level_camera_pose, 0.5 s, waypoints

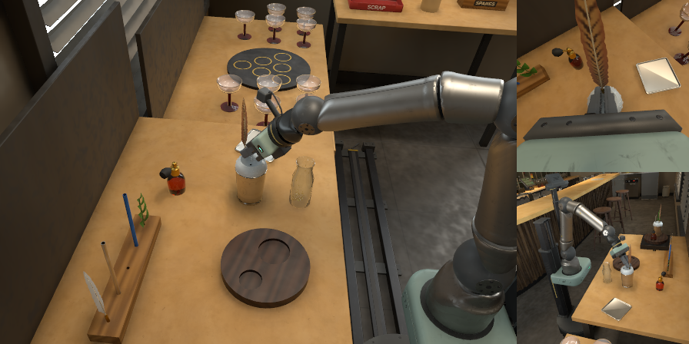R 3 647 789, -55 74 38, 57 0 82, 5. Base. Camera 1653, 3 67 74, 100 -4 0
R501662447445574538557500582005 B500500500

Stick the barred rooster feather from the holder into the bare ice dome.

R501662447445574538557500582016
